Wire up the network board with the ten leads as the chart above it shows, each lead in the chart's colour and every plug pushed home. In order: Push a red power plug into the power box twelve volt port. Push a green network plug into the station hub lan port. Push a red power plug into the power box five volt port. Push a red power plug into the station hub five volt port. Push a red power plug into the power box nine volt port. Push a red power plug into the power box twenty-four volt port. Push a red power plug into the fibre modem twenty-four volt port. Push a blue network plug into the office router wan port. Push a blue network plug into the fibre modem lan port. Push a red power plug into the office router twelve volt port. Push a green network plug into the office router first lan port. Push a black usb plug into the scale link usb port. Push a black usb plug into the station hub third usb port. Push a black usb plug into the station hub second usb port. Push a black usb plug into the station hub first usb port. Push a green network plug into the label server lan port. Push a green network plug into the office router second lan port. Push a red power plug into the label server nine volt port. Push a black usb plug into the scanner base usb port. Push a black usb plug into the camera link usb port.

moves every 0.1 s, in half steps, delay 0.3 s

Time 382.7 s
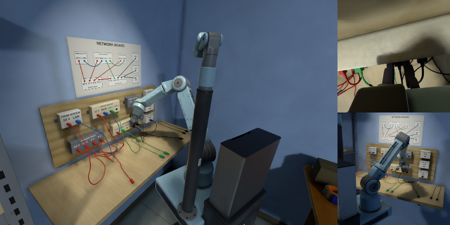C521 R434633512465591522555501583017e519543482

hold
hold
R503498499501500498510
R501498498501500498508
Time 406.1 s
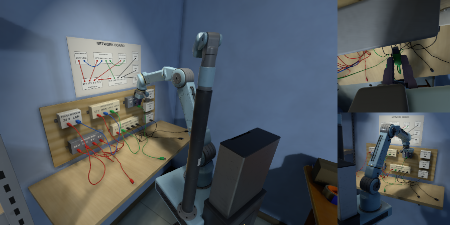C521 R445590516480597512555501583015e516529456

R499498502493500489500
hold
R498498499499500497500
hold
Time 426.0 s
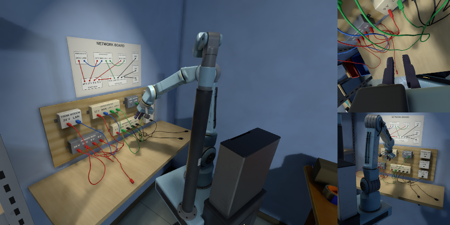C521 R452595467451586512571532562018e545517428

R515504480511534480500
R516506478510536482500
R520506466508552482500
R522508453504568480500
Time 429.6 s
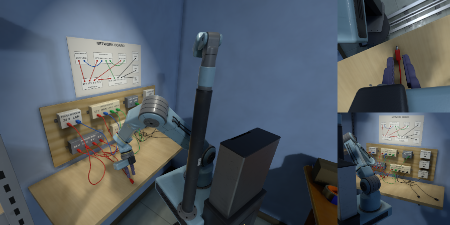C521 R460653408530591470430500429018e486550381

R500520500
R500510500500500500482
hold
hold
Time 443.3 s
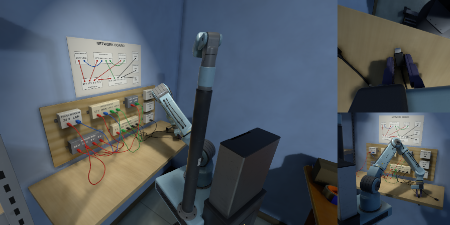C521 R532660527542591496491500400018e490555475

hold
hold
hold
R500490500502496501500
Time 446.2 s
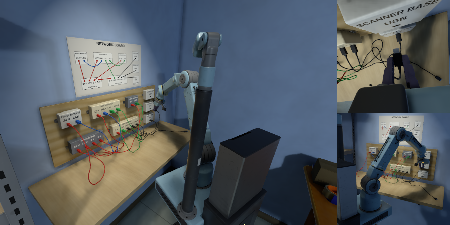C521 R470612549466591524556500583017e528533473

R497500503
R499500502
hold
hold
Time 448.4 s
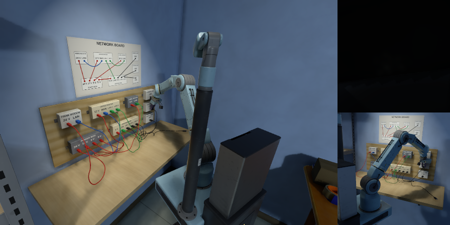C521 R465612557466591523556500583017e524539479

R494500506
R497500503
R500500500
hold
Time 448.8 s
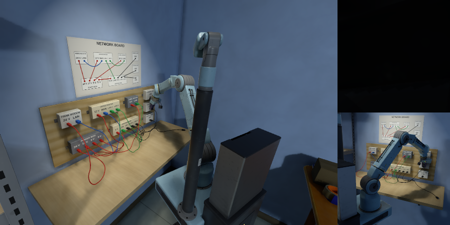C521 R465612557466591522556500583017e524539480

R500500500
hold
hold
R502500501500498500510
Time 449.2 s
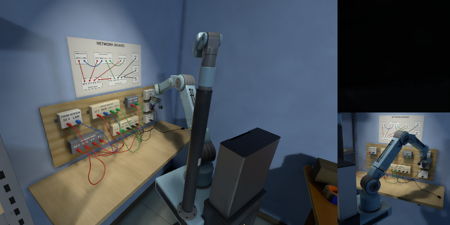C521 R465612557465591523555500583017e524539479

R502500501500500500508
hold
hold
R500500500
R501498498
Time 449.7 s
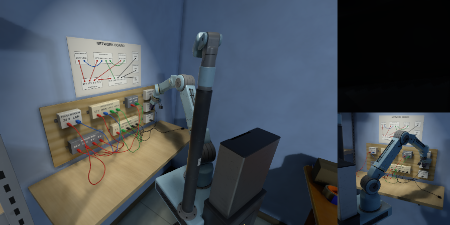C521 R464612557465591523555500583025e524539479

R501496496
R509490492
R524480485500504500500
R551466473500514500500
R575460466500528500500
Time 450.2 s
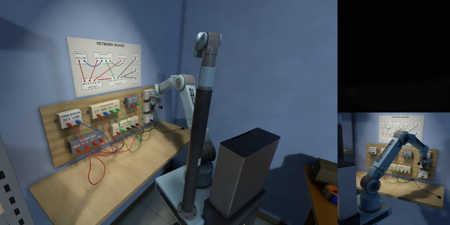C521 R465611556465591523555500583025e525538478

R586464470500546500500
R592474478500558500500
R597480482500564500500
R599484487498564499500
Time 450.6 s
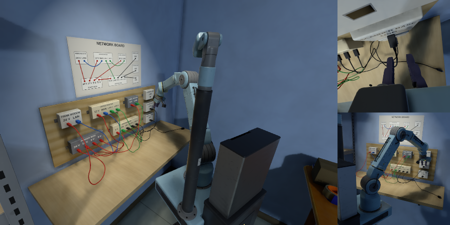C521 R478604551469591529568500573025e531529466

R599490495498564499500
R601496500498566499500
R600500504501564498500
R601506508501564498500
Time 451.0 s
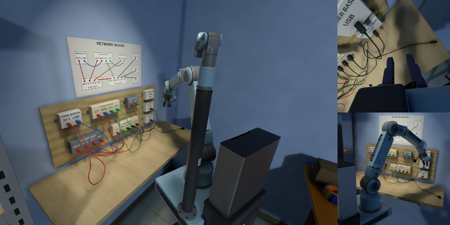C521 R499599547485591540594500534025e534523454

R599512514498564499500
R599520520498566499500
R590528526500564500500
R580540531501564498500
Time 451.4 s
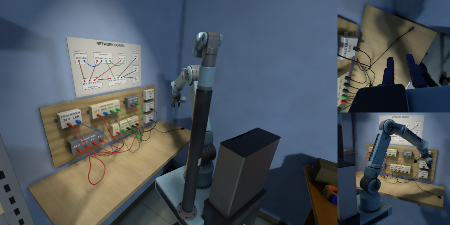C521 R521600548506591542599500486025e534523453

R571552539499566497500
R554564541498564499500
R535574541500562500500
R514584540500560500500
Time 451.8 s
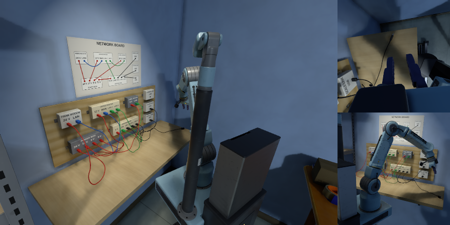C521 R540607554525591534580500440025e528529464

R491596541500548500500
R480602540501534498500
R472598535501518498500
R468588527
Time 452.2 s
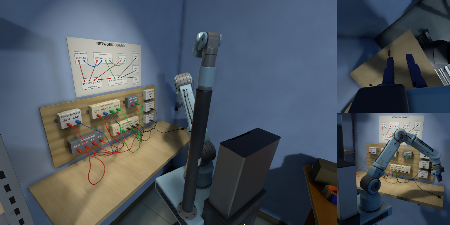C521 R546625563537591519545500411025e517544483

R475568519
R484546511
R492524506
R495510503
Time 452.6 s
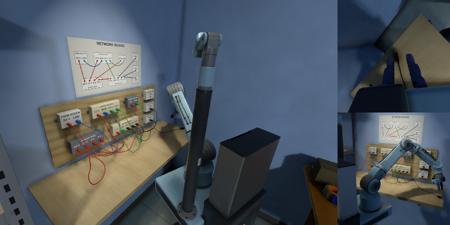C521 R540645570540590514534500406025e510558494

hold
hold
hold
R499502496501498498492
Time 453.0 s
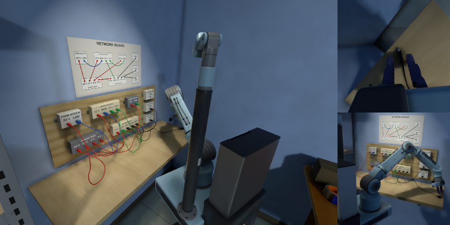C521 R539650571540590514534500406025e509560495

R501506492501498496500
R501518492503496492500
R503530492504492489500
R499536496503494491500
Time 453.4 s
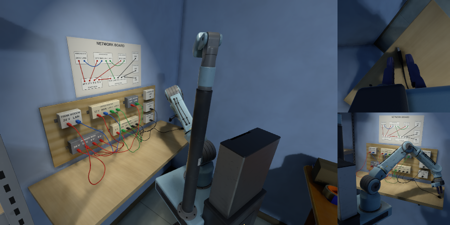C521 R538651571541590515535500406017e508560494

R501534498502498494500
R502524501
R500512500501500498483
hold
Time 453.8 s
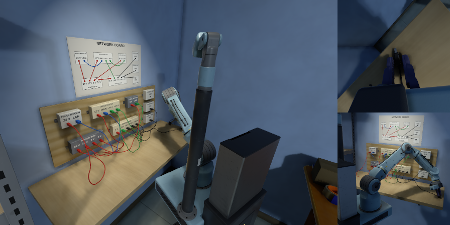C521 R539658570546587519539500408017e503565495

hold
hold
hold
R500502500
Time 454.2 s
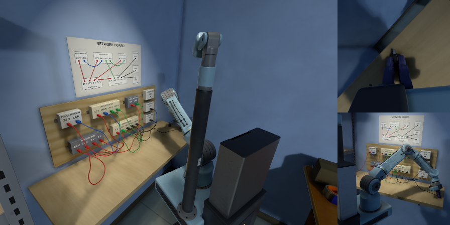C521 R539659570547586519539500408009e503566495

hold
hold
R500490500500496500500
R498476499500490500500
R493454496502474501500
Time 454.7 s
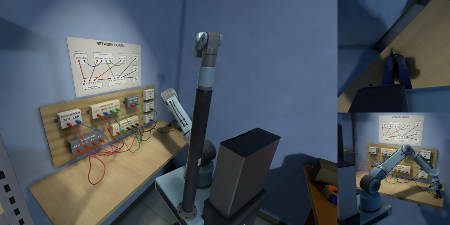C521 R539659570547586519539500408009e503566495

R488438492500458500500
R482426490500442500500
R477426488500434500500
R472428482500430500500
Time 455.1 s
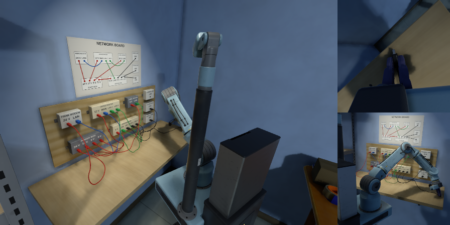C521 R538652569543586526552500415009e506556490

R466430480500430500500
R465432480499430502500
R461434478499430502500
R461438477500434500500
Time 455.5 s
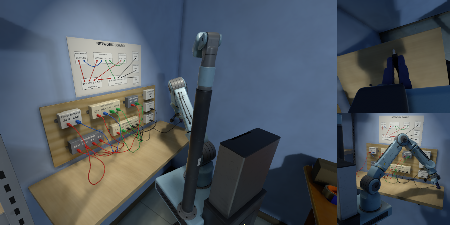C521 R532636566525586544587500450009e519539478

R459444478500438500500
R461448478499442502500
R460450480499442502500
R458454480499444504500
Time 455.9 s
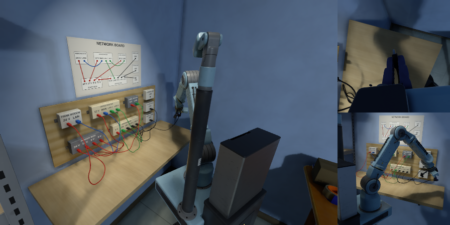C521 R523622561501586550600499500009e538529469

R458460480494448511500e569500502
R460462480489452515500e570508513
R461464483485454520500
R456462481473454529500
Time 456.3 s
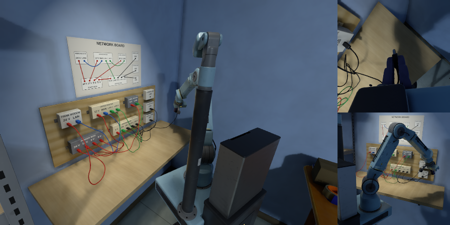C521 R514611556478586545591501542009e552527466

R454460478462458538500
R456460481456468542500
R453460482450476542500
R453462484446484541500
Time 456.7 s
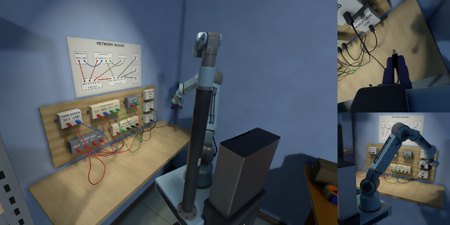C521 R505602552451585520569523568009e565532473

R451464488447492539500
R453464491448496537500
R449464494445496539500
R449468500445498539500
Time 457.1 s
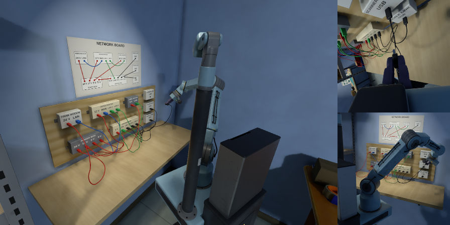C521 R495593548427567483545565562009e570543487

R450472504448498535500
R451474507451498534500
R449480513456498530500
R449486519467498523500
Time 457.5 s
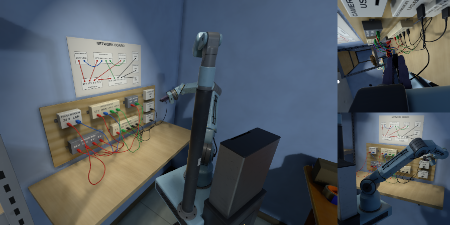C521 R485586547414533461521593531009e570556499

R451494521478498514500
R461498521487500506500
R473500516
R487502508499500502500
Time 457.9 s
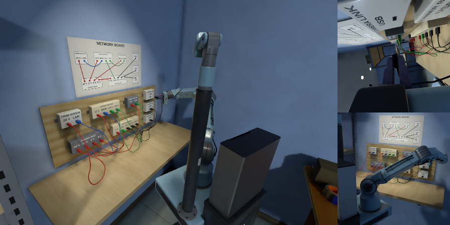C521 R473582550411504454502600504009e564566508

R492502504499500502500
R497500501
hold
hold
